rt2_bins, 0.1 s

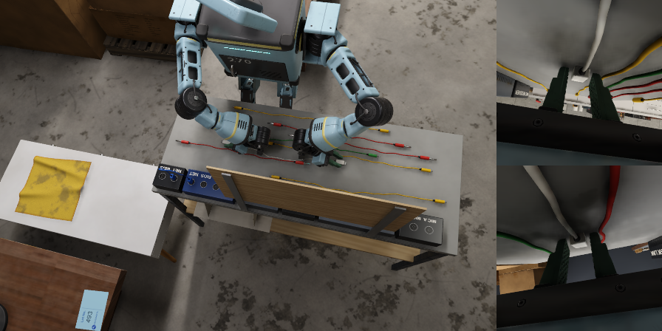R 349 -76 15, -3 -77 -63, 100 -4 0, 28. L 344 403 16, 1 76 -65, -100 2 1, 28. Base. Camera 927 327 1441, -32 -19 -93, -24 96 -11

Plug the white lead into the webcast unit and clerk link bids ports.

0 128 128 128 128 128 128 249 128 128 128 128 128 128 255 128 128 128
